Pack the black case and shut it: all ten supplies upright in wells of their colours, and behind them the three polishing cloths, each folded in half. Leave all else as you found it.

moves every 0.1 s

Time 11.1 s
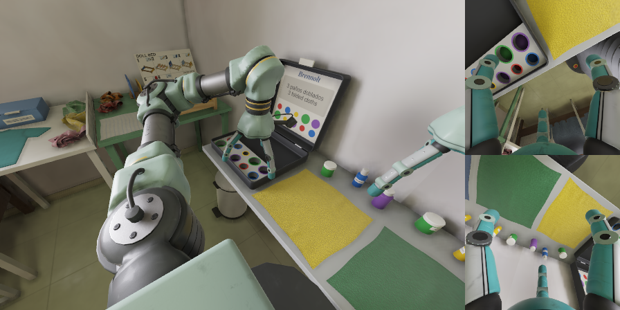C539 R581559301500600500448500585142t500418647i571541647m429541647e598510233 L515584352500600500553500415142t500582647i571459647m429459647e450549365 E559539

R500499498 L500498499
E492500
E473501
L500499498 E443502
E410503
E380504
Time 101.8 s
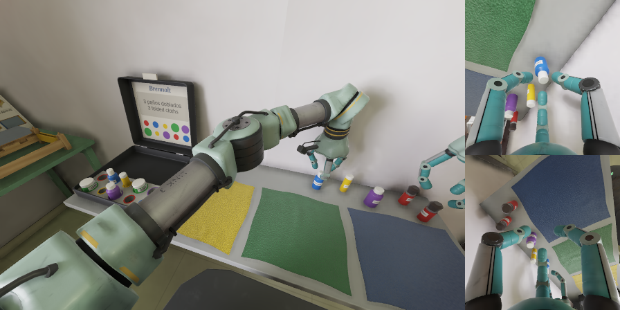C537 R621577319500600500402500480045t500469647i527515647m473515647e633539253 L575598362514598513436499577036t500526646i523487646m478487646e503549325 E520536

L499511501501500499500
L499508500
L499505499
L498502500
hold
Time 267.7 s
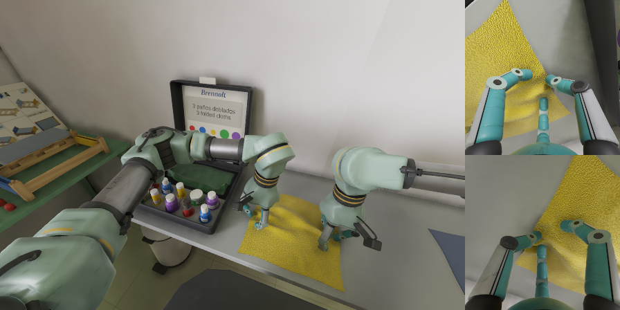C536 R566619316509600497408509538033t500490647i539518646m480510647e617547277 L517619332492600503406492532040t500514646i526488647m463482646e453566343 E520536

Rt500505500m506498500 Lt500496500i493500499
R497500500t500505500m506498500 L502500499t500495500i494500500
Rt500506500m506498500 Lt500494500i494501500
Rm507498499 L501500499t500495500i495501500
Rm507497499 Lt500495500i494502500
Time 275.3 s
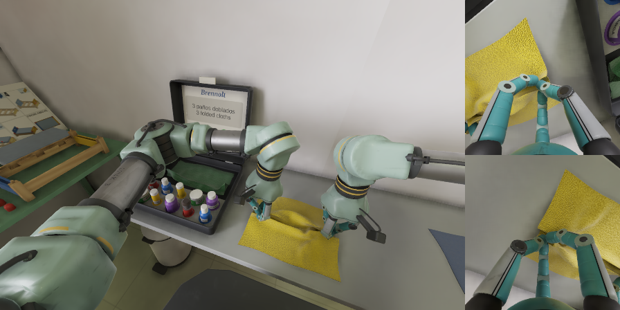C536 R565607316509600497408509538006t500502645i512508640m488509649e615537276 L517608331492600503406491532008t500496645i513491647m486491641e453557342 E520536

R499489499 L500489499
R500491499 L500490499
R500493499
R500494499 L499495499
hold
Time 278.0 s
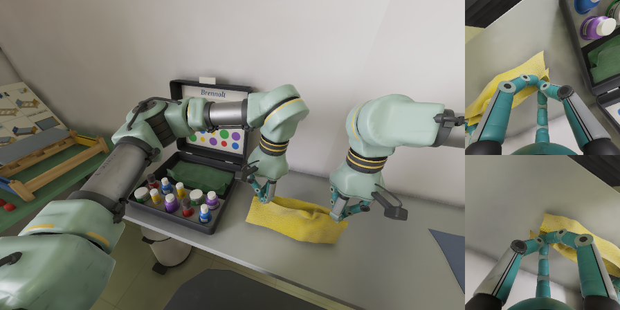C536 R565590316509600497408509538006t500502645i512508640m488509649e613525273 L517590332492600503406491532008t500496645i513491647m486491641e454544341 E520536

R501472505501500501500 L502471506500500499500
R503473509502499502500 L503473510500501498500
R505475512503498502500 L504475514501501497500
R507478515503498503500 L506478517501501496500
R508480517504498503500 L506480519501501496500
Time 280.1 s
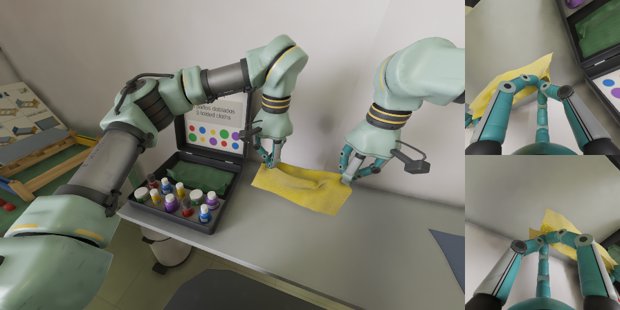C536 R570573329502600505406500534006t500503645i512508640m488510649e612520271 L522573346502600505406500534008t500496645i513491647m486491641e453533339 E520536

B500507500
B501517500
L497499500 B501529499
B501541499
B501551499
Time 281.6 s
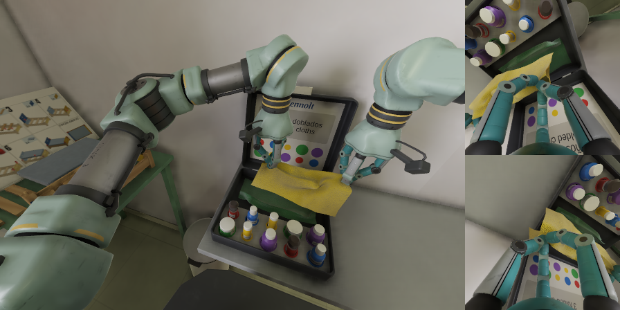C537 R570573329502600505406500534006t500503645i512508640m488510649e616520270 L523573346502600505406500534008t500496645i513491647m486491641e457533338 E520536

B501525500
B501512500
hold
hold
hold
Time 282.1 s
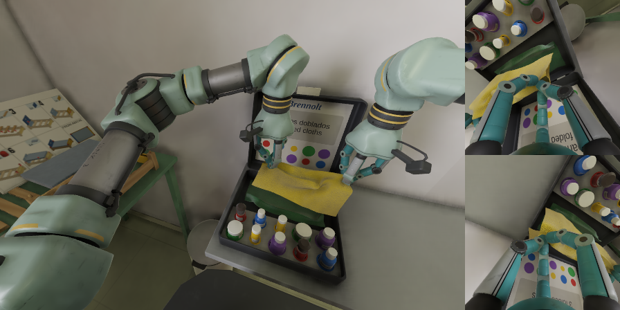C536 R573573327501600505406500535006t500503645i512508640m488510649e615520269 L525573344502600505406500535008t500496645i513491647m486491641e456532337 E520536

hold
hold
hold
hold
hold
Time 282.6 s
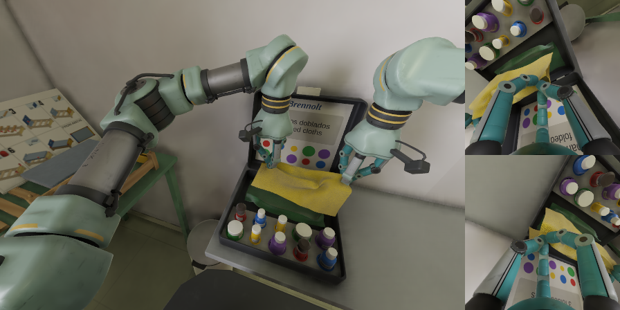C536 R572573327502600505406500534006t500503645i512508640m488510649e615520269 L525573344502600505406500534008t500496645i513491647m486491641e456533337 E520536

hold
hold
hold
hold
hold
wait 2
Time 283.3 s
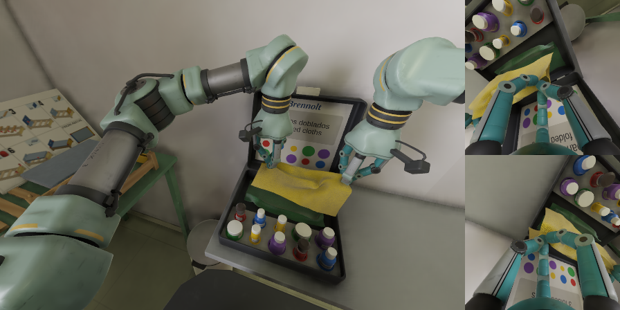C536 R572573327502600505406500534006t500503645i512508640m488510649e615520269 L525573344502600505406500534008t500496645i513491647m486491641e456533337 E520536

R499499500 L499499500
R499499502 L499499502
R500500505501500500500 L499500506501500500500
R500501509 L500501509
R500502513502500499500 L500502513502500499500
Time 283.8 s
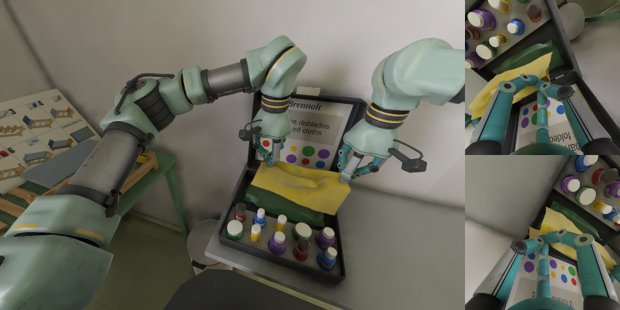C536 R572576330502600506406500535006t500503645i512508640m488510649e614523271 L524576348502600506406500535008t500496645i513491647m486491641e455535339 E520536

R500502516 L501502516
R500503519502500499500 L500503518502500499500
R501502520502500499500 L500503520502499499500
R501503520503499499500 L500503520503499499500
R501503520 L501503520
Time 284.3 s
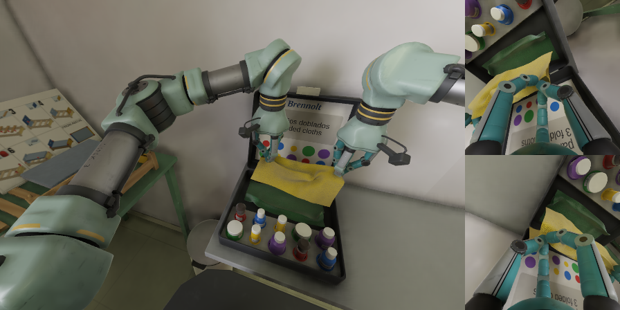C536 R573575337503600508406500534006t500503645i512508640m488510649e611522274 L525575354503600508406500534008t500496645i513491647m486491641e456533337 E520536

R501503520503500499500 L501503520503500499500
R501503520503500499500 L501503520503500499500
R501503520503500499500 L501504520503500499500
R500504520503499499500 L500504520503500499500
R501506519503500499500 L500506519
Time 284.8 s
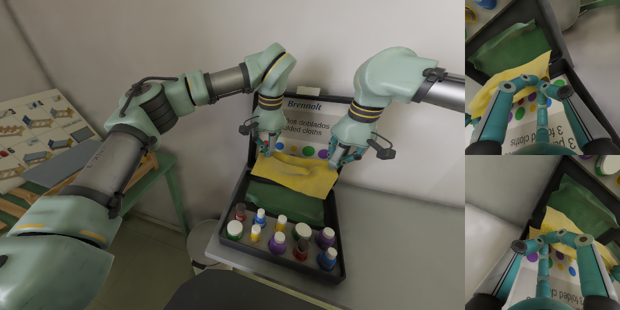C536 R573577345504599511406500534006t500503645i512508640m488510649e608525278 L526577363504599512406500534008t500496645i513491647m486491641e457534338 E520536

R500509517 L500509517502500499500
R501513513502500499500 L501513513
R501516510 L501516509
R500518506 L501518505
R500519503 L500519502
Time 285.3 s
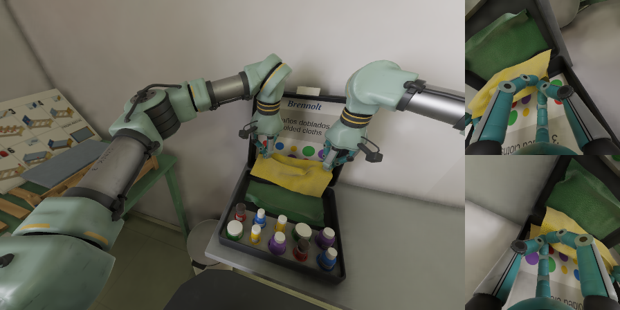C536 R574583350505599513406500534006t500503645i512508640m488510649e606530281 L526583367505599513406500534008t500496645i513491647m486491641e458538338 E520536

R500517500 L500517501
R500515499 L499515500
R500510499 L500511500
R499507499 L499507499
hold
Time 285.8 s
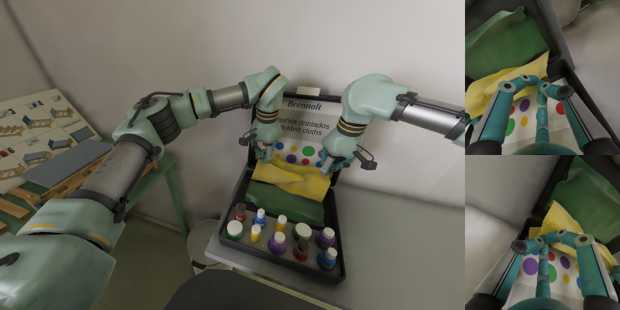C536 R574588351505599513406500534006t500503645i512508640m488510649e607534282 L526588368505599513406500534008t500496645i513491647m486491641e457542339 E520536

hold
hold
L500499499
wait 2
R500499498 L499499498
R499500497499500500500 L499500497
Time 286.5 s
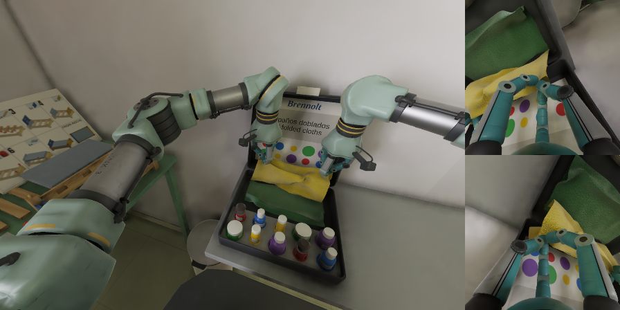C536 R574589350505599513406500534006t500503645i512508640m488510649e607534282 L526588368505599513406500534008t500496645i513491647m486491641e457542339 E520536

R499501496 L498501495499500500500
R498503494498500501500 L498503494
R498504492498500501500 L497505492498500501500
R497506490497500501500 L497506491497500501500
R497507489497500501500 L496507489497500501500
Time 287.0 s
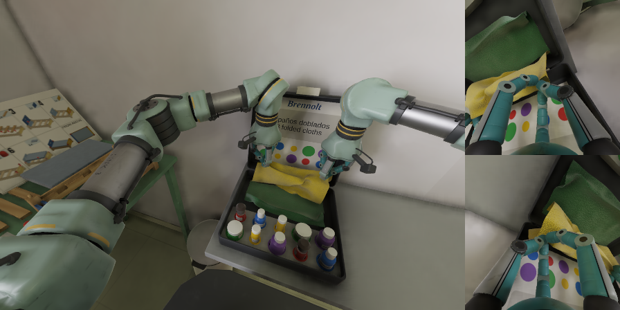C536 R573590348504599511406500534006t500503645i512508640m488510649e608535282 L526590366504599511406500534008t500496645i513491647m486491641e456544339 E520536

R496507489497500501500 L496507489497500501500
R496508488497500501500 L496508488497500501500
R496507488497500501500 L496508488497500501500
R496508488496500501500 L496508488496500501500
R496507488496500502500 L496508488496500501500
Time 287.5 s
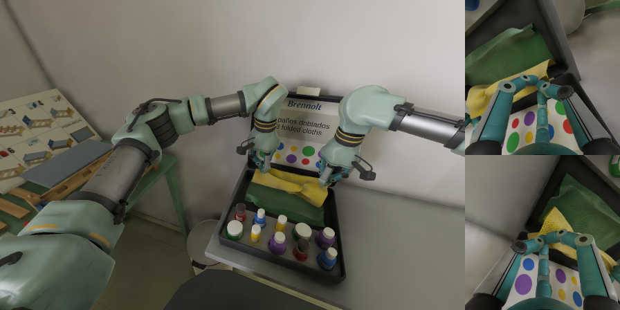C536 R572594344503600507406500534006t500503645i512508640m488510649e609536281 L524594362503600507406500534008t500496645i513491647m486491641e455546340 E520536

R496507488496500502500 L496508488496500502500
R496507488496500502500 L495507488496500502500
R495507488496500501500 L495507488496500502500
R495508488496500501500 L495507487496500501500
R495507488496500501500 L496507487496500501500
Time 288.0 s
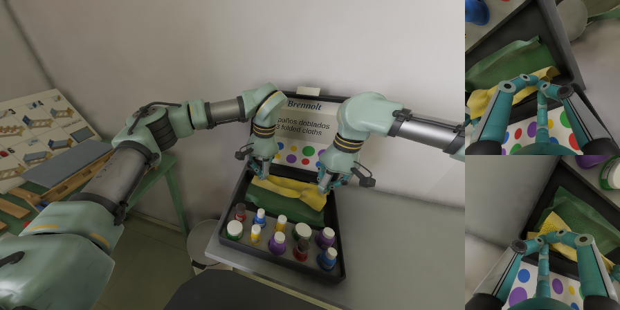C536 R570597340501600501406500534006t500503645i512508640m488510649e610537281 L522597357501600502406500534008t500496645i513491647m486491641e454548340 E520536

R496507488496500502500 L496507488496500501500
R496507487496500502500 L496507488496500502500
R496507487495500502500 L496507488496500502500
R496507487495500501500 L495507487496500502500
R496506487495500501500 L495507487495500501500
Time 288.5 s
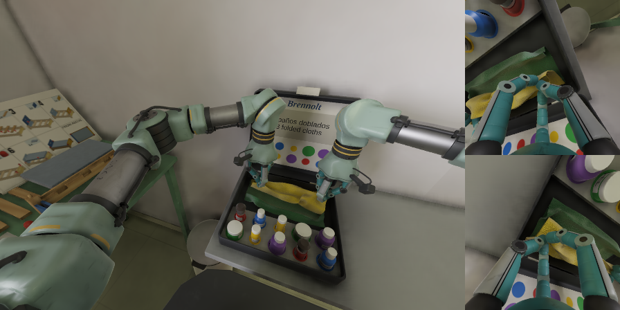C536 R569600335498600495406500534006t500503645i512508640m488510649e610538280 L521600353498600496406500534008t500496645i513491647m486491641e453550340 E520536

R495506487496500501500 L495506487495500501500
R495506487496500502500 L495506487495500501500
R495506487496500502500 L496506487495500502500
R496506487495500502500 L496506487495500502500
R496505487495500502500 L496506487495500502500
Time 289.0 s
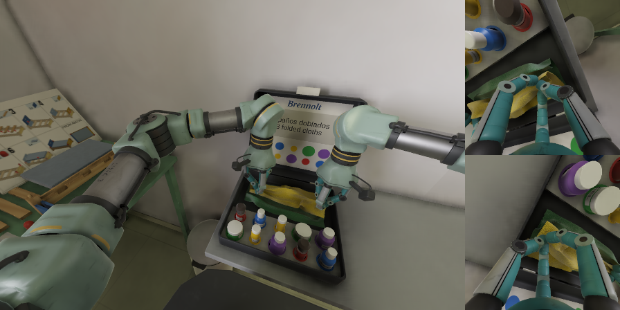C536 R567603330496599489406500534006t500503645i512508640m488510649e611539280 L519603348497599490406500534008t500496644i513491647m486491641e453552340 E520536

R496505487495500502500 L495505487496500502500
R495505487496500501500 L495505487496500502500
R495505487496500501500 L495505487496500501500
R495504488497500501500 L496504488497500501500
R496503490497500501500 L496503490497500501500
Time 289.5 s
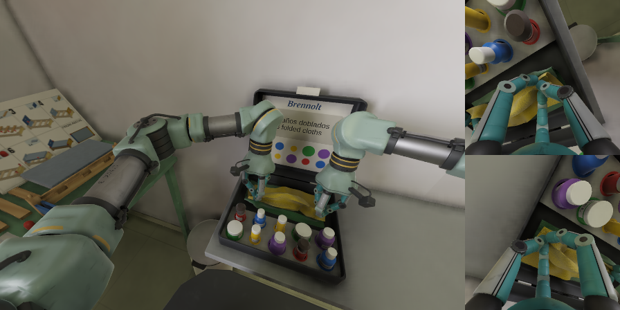C536 R565605326494598484406500534006t500503645i512508640m488510649e612540280 L518606343494599484406500534008t500496644i513491647m486491641e452555340 E520536

R497502492 L497502492m504503498
hold
R499500497499500500500
hold
hold
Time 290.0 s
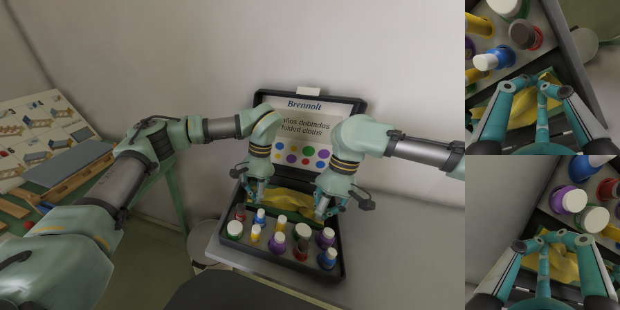C536 R565606324494598482406500534006t500503645i512508640m488510649e612541280 L517606341494598483406500534008t500496644i513491647m486491641e451555340 E520536

hold
Li494506495
Li505499499
Li505499499
Li506498500
Li506497501
